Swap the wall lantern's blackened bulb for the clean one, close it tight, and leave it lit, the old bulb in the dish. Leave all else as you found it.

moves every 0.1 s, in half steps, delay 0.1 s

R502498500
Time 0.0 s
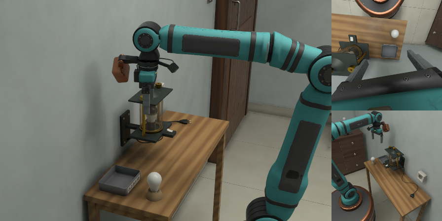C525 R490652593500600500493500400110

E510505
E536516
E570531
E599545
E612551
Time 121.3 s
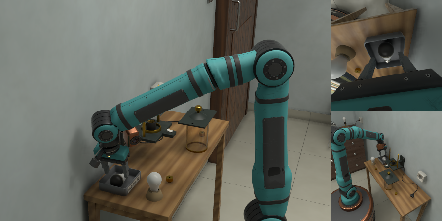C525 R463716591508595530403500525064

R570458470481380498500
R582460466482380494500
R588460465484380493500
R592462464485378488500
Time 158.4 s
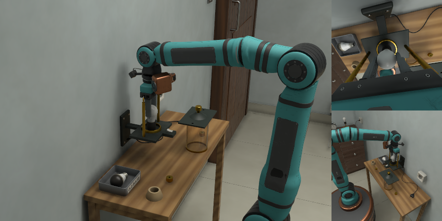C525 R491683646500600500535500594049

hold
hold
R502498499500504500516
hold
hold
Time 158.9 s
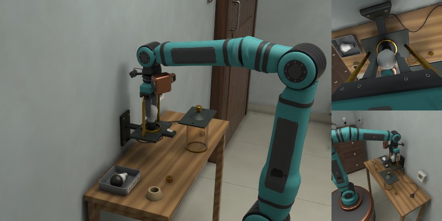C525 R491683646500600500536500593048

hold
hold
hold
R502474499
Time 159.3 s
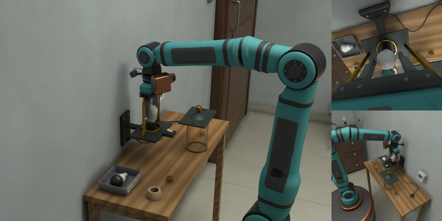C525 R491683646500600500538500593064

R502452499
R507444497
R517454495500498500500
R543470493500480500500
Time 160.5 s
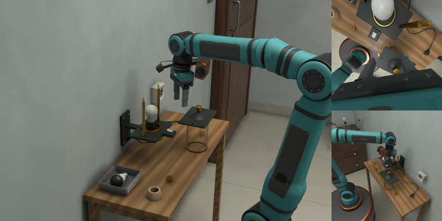C525 R521675654499600499454500589064

R596510565502406497500
R571516547501416499500
R545520531502426499500
R524516516502448499500
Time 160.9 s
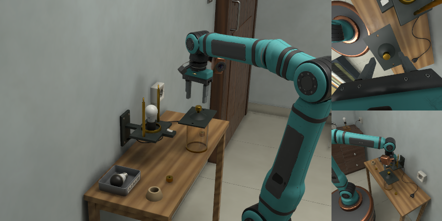C525 R536677665499600499415500553064

hold
hold
hold
hold
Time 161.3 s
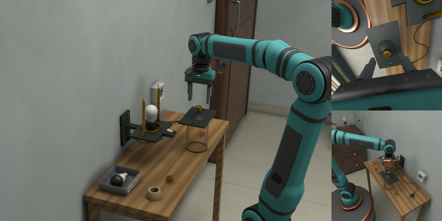C525 R538678666500600500407500537064

E500497
E500482
E500457
E500425
E533427
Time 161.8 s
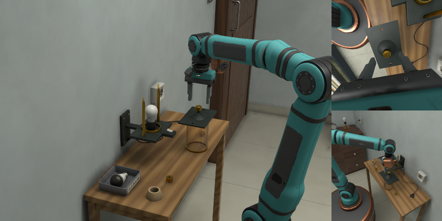C525 R538679666500600500407500538064

E581449
E629476
E658492
E670497
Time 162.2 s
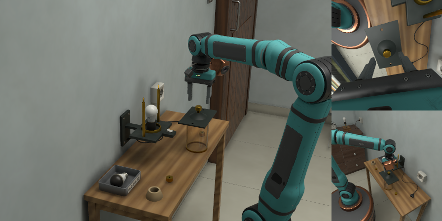C525 R538679666500600500407500538064

E669499
E659500
E641500
E616500
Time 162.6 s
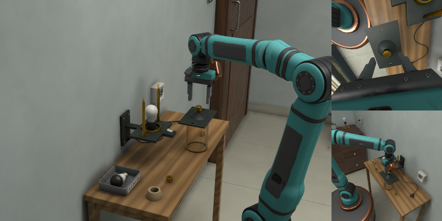C525 R538679666500600500407500538064

E586500
E553500
hold
hold
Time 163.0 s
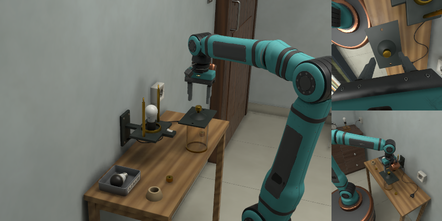C525 R538679666500600500407500538064

hold
hold
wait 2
R501522497500498500495
R500542496
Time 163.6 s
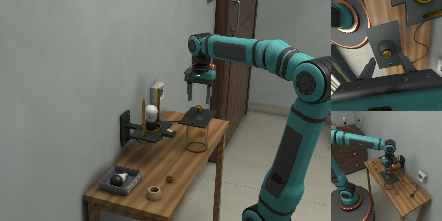C525 R538679666500600500407500538064

R500556496
R501552497500500500495
R501536497
R502516499500500500495
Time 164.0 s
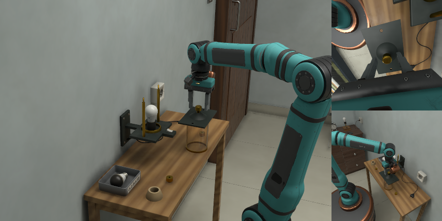C525 R537687666500600500407500537054

hold
hold
R502498499500500500460
R501498497501500502460
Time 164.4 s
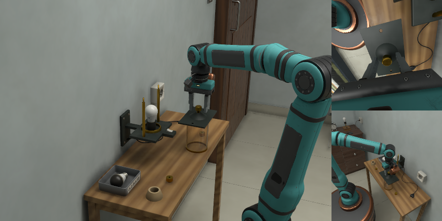C525 R537689666500600500407500537039

R501498497501500502472
hold
hold
R502500499500500500500
hold
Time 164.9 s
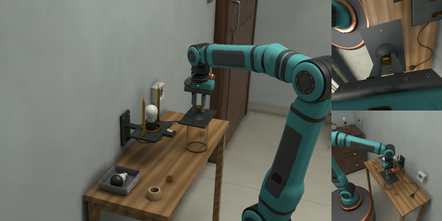C525 R537689666500600500407500537025

hold
hold
R500476496
R495450493
R486412482
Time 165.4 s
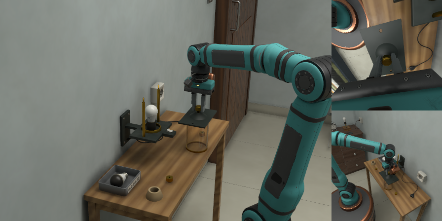C525 R537688665500600500407500537025

R476382473
R467364461
R462354453
R458352448
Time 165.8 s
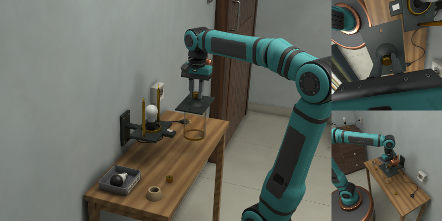C525 R533669661501600500407501537025

R454354443
R447358443
R441366444
R431380450
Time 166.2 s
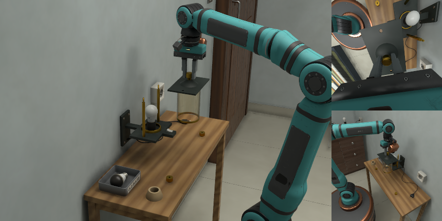C525 R525646652501600500407501537025

R420398456
R408420468
R399440478
R390466490
